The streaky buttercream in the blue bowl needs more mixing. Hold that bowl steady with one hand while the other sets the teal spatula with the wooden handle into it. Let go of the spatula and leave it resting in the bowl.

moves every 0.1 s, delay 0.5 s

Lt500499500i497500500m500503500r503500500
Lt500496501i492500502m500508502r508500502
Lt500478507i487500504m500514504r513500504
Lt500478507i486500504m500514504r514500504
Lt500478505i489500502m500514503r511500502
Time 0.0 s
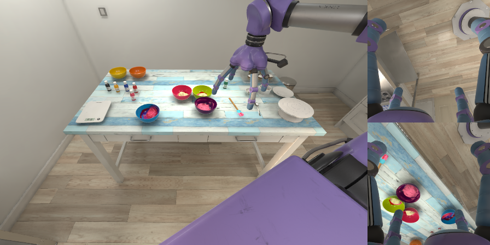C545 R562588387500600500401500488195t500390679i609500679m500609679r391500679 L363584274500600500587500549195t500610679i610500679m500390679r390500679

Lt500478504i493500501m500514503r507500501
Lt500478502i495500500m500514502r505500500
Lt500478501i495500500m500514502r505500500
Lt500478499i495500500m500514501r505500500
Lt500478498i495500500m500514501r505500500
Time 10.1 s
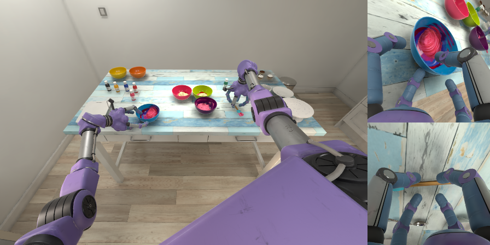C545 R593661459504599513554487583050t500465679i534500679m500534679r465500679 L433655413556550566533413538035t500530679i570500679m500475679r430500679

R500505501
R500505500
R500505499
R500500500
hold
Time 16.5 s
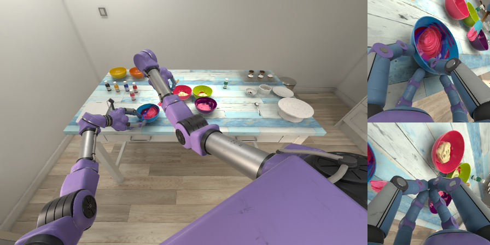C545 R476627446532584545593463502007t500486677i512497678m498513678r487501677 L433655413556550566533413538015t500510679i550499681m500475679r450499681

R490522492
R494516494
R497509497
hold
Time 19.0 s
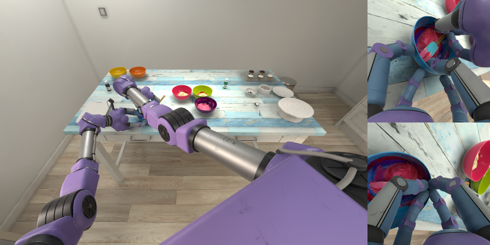C545 R454650436536581546593463492007t500486677i513497678m498513678r487501677 L433655413556550566533413538015t500510679i550499681m500475679r450499681

Rm500503500
Ri501500500
R499497499
R498490497
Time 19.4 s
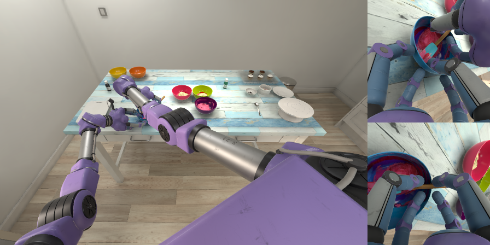C545 R455650436536581546593463492035t500472678i526500678m500526678r473500678 L433655413556550566533413538015t500510679i550499681m500475679r450499681

R500480499499500501500
R504470504498500502500
R511463511497500503500
R517458517496500504500
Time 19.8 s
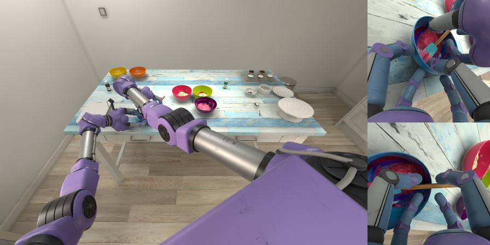C545 R455650436536581546593463492044t500468679i532500679m500531679r469500679 L433655413556550566533413538015t500510679i550499681m500475679r450499681

R521458521495500504500
R522462522495500504500
R519470519496501504500
R515477515
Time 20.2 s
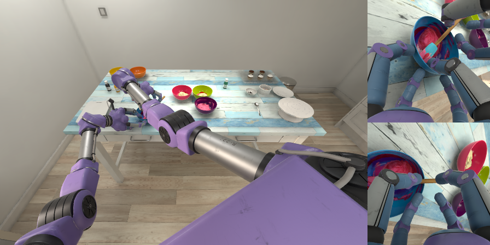C545 R455642436535582545593465493044t500468679i532500679m500531679r468500679 L433655413556550566533413538015t500510679i550499681m500475679r450499681

R510485510499500501500
R505493504
R501498501
hold
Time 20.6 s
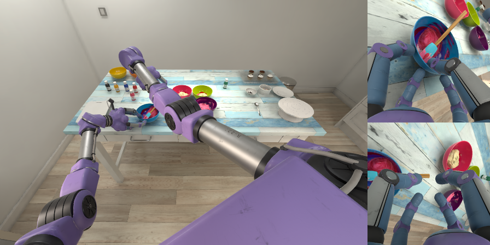C545 R463624445529587540595470496044t500468679i532500679m500531679r468500679 L433655413556550566533413538015t500510680i550499681m500475679r450499681

hold
Lt500503501i504500501r496500501
Lt500503500i505500501r495500501
Lt500503500
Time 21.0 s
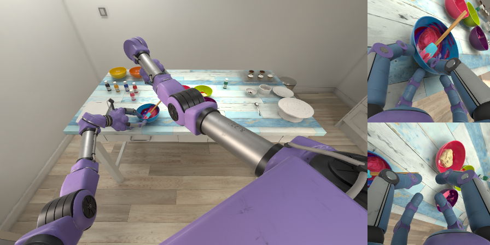C545 R467619449528588538596472496044t500468679i532500679m500531679r468500679 L433655413556550566533413538015t500510680i550499681m500475679r450499681

Lt500503500i504500500r496500500
Lt500503500i503500500r497500500
Lt500503500i502500499r498500499
Lt500503500i502501499r498500499
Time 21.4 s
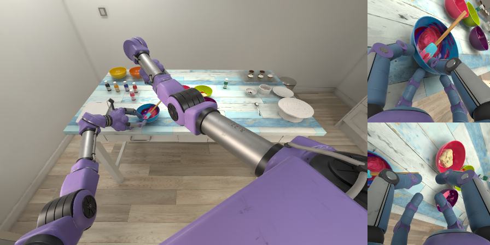C545 R467619449528588538596472496044t500468679i532500679m500531679r468500679 L433655413556550566533413538017t500512680i551499682m500475679r449500681

Lt500503500i502501499r498500499
Lt500503500
Lt500503500i502500499r498500499
Li502500499r498500499
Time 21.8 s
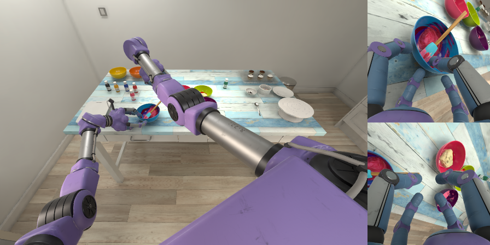C545 R467619449528588538596472496044t500468679i532500679m500531679r468500679 L433655413556550566533413538020t500515680i555499682m500475679r444500682

Lt500503500i502500499
Li502500499r497500499
L499497499t500505499i506500499r494500499
L497492497t500505499i506500499r493500499
